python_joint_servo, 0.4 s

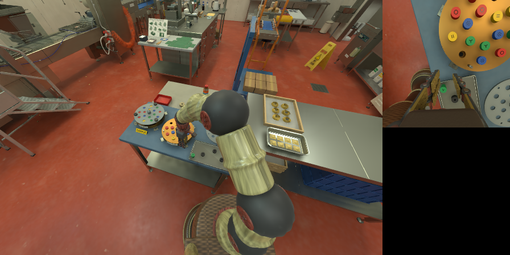R joints -25 15 33 94 0 38 -35, 531 231 967, 1 0 -100, 87 -50 1, 36. Torso joints 277. Camera 53 193 1761, 61 -2 -79, -2 -100 0
arm.servo_j([-0.430, 0.259, 0.573, 1.632, 0.000, 0.660, -0.616])
arm.gripper.move(0.036)
torso.move(0.277)

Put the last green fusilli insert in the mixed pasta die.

arm.servo_j([-0.368, 0.143, 0.643, 1.796, -0.004, 0.549, -0.675])
